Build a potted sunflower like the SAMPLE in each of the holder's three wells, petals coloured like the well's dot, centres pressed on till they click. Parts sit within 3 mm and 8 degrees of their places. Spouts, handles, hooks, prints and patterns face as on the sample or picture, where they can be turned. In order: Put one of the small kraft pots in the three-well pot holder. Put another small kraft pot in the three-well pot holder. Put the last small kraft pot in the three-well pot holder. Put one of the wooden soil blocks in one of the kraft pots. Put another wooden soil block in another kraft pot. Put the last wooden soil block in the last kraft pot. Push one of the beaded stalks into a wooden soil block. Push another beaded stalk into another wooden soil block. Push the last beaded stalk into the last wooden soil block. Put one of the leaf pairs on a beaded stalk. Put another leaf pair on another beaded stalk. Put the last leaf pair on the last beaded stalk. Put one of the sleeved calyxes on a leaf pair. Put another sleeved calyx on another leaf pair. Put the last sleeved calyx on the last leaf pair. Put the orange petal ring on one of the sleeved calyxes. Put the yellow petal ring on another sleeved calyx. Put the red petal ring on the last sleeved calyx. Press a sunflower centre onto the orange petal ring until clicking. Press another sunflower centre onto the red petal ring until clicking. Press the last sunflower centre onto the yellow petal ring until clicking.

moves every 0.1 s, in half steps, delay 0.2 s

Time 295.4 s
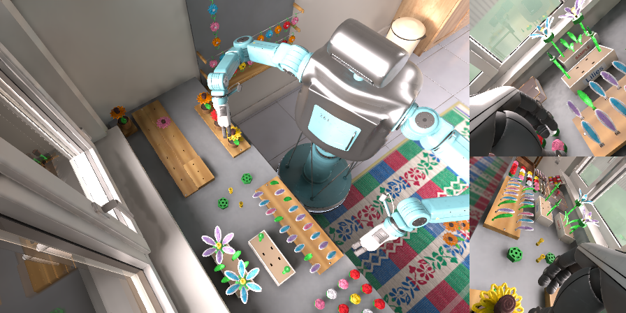C562 R471769421500600501507501400033t515523624i524571625m506571625e492736509 L590764298500600500580500560028t515475624i524432626m506432625e682713324

hold
hold
hold
R513502513t500506500i500495500m500495500
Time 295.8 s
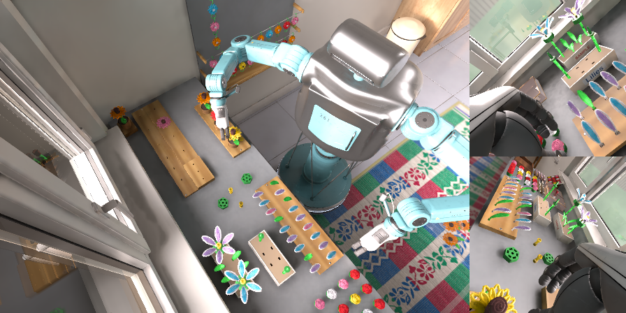C562 R470769420500600500507500400034t515523624i524571625m506572625e491735509 L590764298500600500580500560028t515475624i524432626m506432625e682713324

R527504527
R530506530t500506500i500495500m500495500
R527506527t500505500i500495500m500495500
R522506521t500504500i500495500m500495500
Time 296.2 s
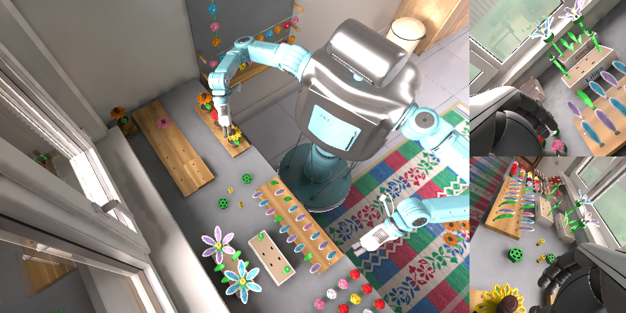C562 R474770425500600500507500400024t516528624i524567625m506567625e497740512 L590764298500600500580500560028t515475624i524432626m506432625e682713324

R516506516t500504500i500495500m500495500
R509506511t499504500i500495500m500495500
R508506506t499504500i500495500m500495500
R503506503t500505500i500495500m500494500
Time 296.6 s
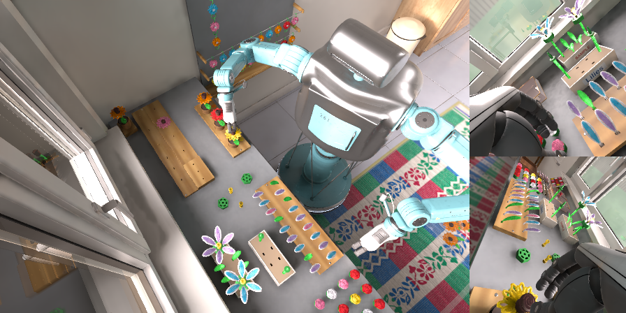C562 R478771428500600500507500400012t515533625i524560625m506561626e502743514 L590764298500600500580500560028t515475624i524432626m506432625e682713324

R500506500t500505500i500495500m500494500
R500510500t500505500i500494500m500494500
R500512500t500505500i500494500m500495500
R500514500t500502499i499498499m500498499
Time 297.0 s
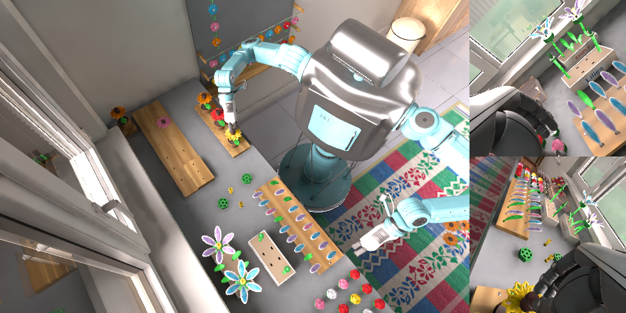C562 R478772429500600500507500400000t515539625i524554626m506553626e503743514 L590764298500600500580500560028t515475624i524432626m506432625e682713324

R500512500t500507498i499496498m500496498e502496504
R500508500t501511496i498494498m500494497
Rt501514495i498493498m499493497
R499504502
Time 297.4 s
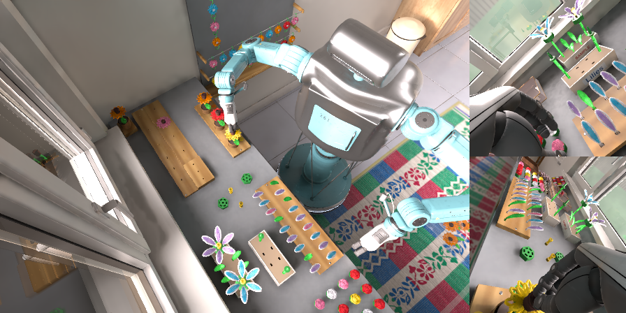C562 R478774428500600500507500400000t515542624i524550625m506550625e504743515 L590764298500600500580500560028t515475624i524432626m506432625e682713324

hold
Ri499495498
Rt501507498i500498499m501498499
Rt501506498
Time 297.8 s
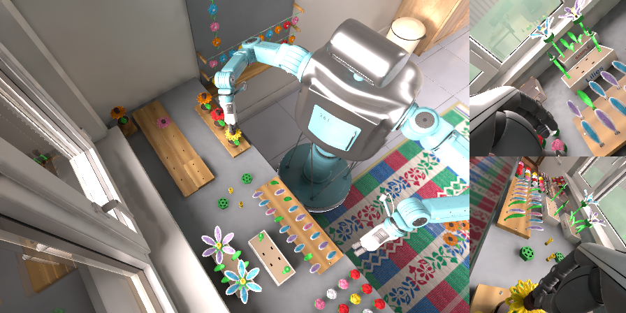C562 R478774429500600500507500400000t515543624i523549625m505549625e504743515 L590764298500600500580500560028t515475624i524432626m506432625e682713324

R500506503
R499506504t501508498
R499506504t501509497i499497499
R501508506t501510497m499496499
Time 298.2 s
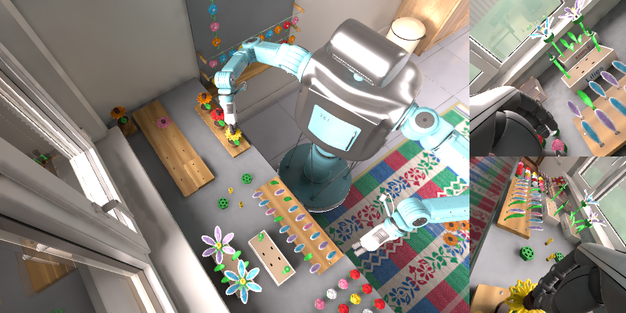C562 R478774429500600500507500400000t515542624i524549625m507549625e504743515 L590764298500600500580500560028t515475624i524432626m506432625e682713324

R501508506m499496498
R501508506t501510496i499496498
R499508504t502513495i499495498m500495497
R499508504
